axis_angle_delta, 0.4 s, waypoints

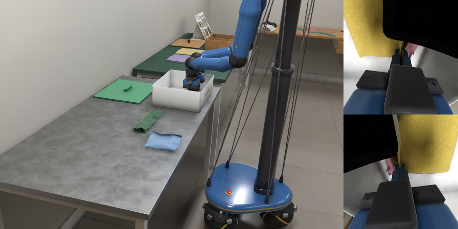R 380 -42 836, -9 6 -99, 100 -2 -9, 3. L 384 71 836, -6 -6 -100, -100 3 6, 10. Base. Camera -132 2152 1612, 27 -88 -38, -95 -31 4

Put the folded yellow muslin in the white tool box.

right position: -1.2 0.2 -0.1; rotation: -0.03 0.83 -0.56 5.1; gripper: 1.3
left position: -0.2 0.1 0.0; rotation: -0.01 0.12 -0.99 3.3; gripper: 2.5
base: 0.0 0.0 0.0
